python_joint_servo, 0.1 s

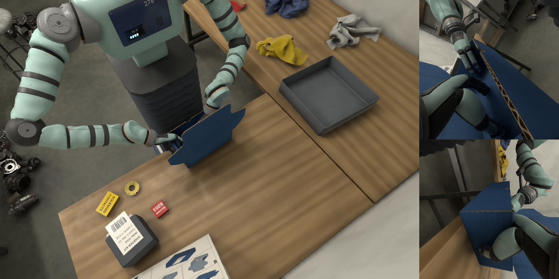R joints 57 58 -102 116 -25 -27 60, 380 -107 868, 60 11 -79, -1 99 13, 15, tips 12 28 103, 19 55 104, 3 55 104. L joints 21 26 -45 107 56 -68 -13, 374 23 853, 27 1 -96, -16 99 -4, 68, tips 7 2 104, 15 -80 105, 3 -79 105. Torso joints 339. Base. Camera 791 -160 1710, -41 19 -89, 53 84 -6
right.servo_j([0.992, 1.012, -1.772, 2.017, -0.441, -0.477, 1.052])
right.gripper.move(0.015)
right.move_thumb(0.012, 0.028, 0.103)
right.move_index(0.019, 0.055, 0.104)
right.move_middle(0.003, 0.055, 0.104)
left.servo_j([0.370, 0.449, -0.793, 1.864, 0.974, -1.187, -0.234])
left.gripper.move(0.068)
left.move_thumb(0.007, 0.002, 0.104)
left.move_index(0.015, -0.080, 0.105)
left.move_middle(0.003, -0.079, 0.105)
torso.move(0.339)
base.move(0.000, 0.000, 0.000)

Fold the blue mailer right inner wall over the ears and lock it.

right.servo_j([0.857, 1.051, -1.622, 2.002, -0.638, -0.349, 1.121])
right.gripper.move(0.001)
right.move_thumb(0.018, 0.060, 0.086)
right.move_index(0.017, 0.037, 0.097)
right.move_middle(0.004, 0.049, 0.101)
left.servo_j([0.366, 0.448, -0.798, 1.833, 0.976, -1.159, -0.264])
left.gripper.move(0.066)
left.move_thumb(0.013, -0.001, 0.105)
left.move_index(0.017, -0.078, 0.105)
left.move_middle(0.003, -0.078, 0.105)
